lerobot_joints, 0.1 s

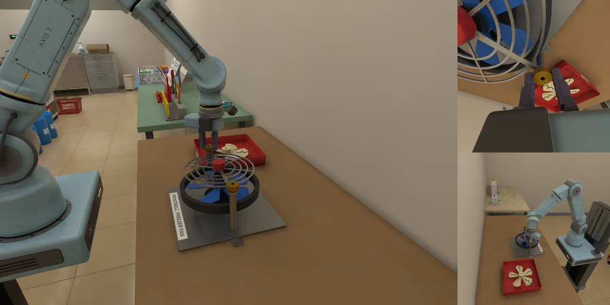R joints -14 28 -12 112 -3 47 119, 521 44 139, 0 0 -100, -72 69 0, 26. Torso joints 522. Base. Camera 356 -621 429, 28 87 -41, 95 -31 -2
{"j1.pos": -14.2, "j2.pos": 28.4, "j3.pos": -11.6, "j4.pos": 111.9, "j5.pos": -3.4, "j6.pos": 46.9, "j7.pos": 118.7, "grip.pos": 36, "t1.pos": 521.8, "forward.pos": 0.0, "left.pos": 0.0, "turn_left.pos": 0.0}

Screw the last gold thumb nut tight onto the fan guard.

{"j1.pos": -17.2, "j2.pos": 28.3, "j3.pos": -15.7, "j4.pos": 112.7, "j5.pos": -0.5, "j6.pos": 46.7, "j7.pos": 132.4, "grip.pos": 23, "t1.pos": 521.8, "forward.pos": 0.0, "left.pos": -0.1, "turn_left.pos": 0.0}
